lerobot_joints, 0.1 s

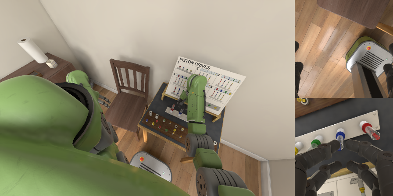R joints -21 25 15 73 121 147 69, 551 -16 145, 0 0 -100, 29 96 0, 7, tips 18 -12 146, 18 10 146, -18 11 146, -18 -11 146. L joints 60 -36 88 59 57 -143 117, 259 504 185, 0 0 -100, 51 -86 0, 126, tips 18 74 147, 18 -74 147, -18 -74 147, -18 74 147. Torso joints 757. Base. Camera 96 34 823, 48 26 -84, 47 -88 0
{"right_j1.pos": -21.0, "right_j2.pos": 24.7, "right_j3.pos": 14.9, "right_j4.pos": 72.6, "right_j5.pos": 121.2, "right_j6.pos": 146.5, "right_j7.pos": 68.7, "right_grip.pos": 5, "right_thumb_x.pos": 18.4, "right_thumb_y.pos": -12.3, "right_thumb_z.pos": 146.1, "right_index_x.pos": 18.4, "right_index_y.pos": 10.4, "right_index_z.pos": 145.8, "right_middle_x.pos": -18.4, "right_middle_y.pos": 10.9, "right_middle_z.pos": 145.7, "right_ring_x.pos": -18.4, "right_ring_y.pos": -11.2, "right_ring_z.pos": 145.8, "left_j1.pos": 60.2, "left_j2.pos": -36.4, "left_j3.pos": 87.9, "left_j4.pos": 59.2, "left_j5.pos": 56.6, "left_j6.pos": -143.2, "left_j7.pos": 116.7, "left_grip.pos": 100, "left_thumb_x.pos": 18.4, "left_thumb_y.pos": 74.0, "left_thumb_z.pos": 146.6, "left_index_x.pos": 18.4, "left_index_y.pos": -74.1, "left_index_z.pos": 146.5, "left_middle_x.pos": -18.4, "left_middle_y.pos": -74.1, "left_middle_z.pos": 146.5, "left_ring_x.pos": -18.4, "left_ring_y.pos": 74.1, "left_ring_z.pos": 146.5, "t1.pos": 757.0, "forward.pos": 0.0, "left.pos": 0.0, "turn_left.pos": 0.0}

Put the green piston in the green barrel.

{"right_j1.pos": -26.1, "right_j2.pos": 20.0, "right_j3.pos": 17.6, "right_j4.pos": 75.5, "right_j5.pos": 119.3, "right_j6.pos": 148.4, "right_j7.pos": 62.6, "right_grip.pos": 12, "right_thumb_x.pos": 18.4, "right_thumb_y.pos": -15.4, "right_thumb_z.pos": 146.7, "right_index_x.pos": 18.4, "right_index_y.pos": 15.6, "right_index_z.pos": 146.6, "right_middle_x.pos": -18.4, "right_middle_y.pos": 15.6, "right_middle_z.pos": 146.6, "right_ring_x.pos": -18.4, "right_ring_y.pos": -15.8, "right_ring_z.pos": 146.4, "left_j1.pos": 60.1, "left_j2.pos": -36.2, "left_j3.pos": 87.8, "left_j4.pos": 59.1, "left_j5.pos": 56.6, "left_j6.pos": -143.1, "left_j7.pos": 116.7, "left_grip.pos": 100, "left_thumb_x.pos": 18.4, "left_thumb_y.pos": 74.0, "left_thumb_z.pos": 146.6, "left_index_x.pos": 18.4, "left_index_y.pos": -74.1, "left_index_z.pos": 146.5, "left_middle_x.pos": -18.4, "left_middle_y.pos": -74.1, "left_middle_z.pos": 146.5, "left_ring_x.pos": -18.4, "left_ring_y.pos": 74.1, "left_ring_z.pos": 146.5, "t1.pos": 757.1, "forward.pos": -0.1, "left.pos": 0.0, "turn_left.pos": 0.0}
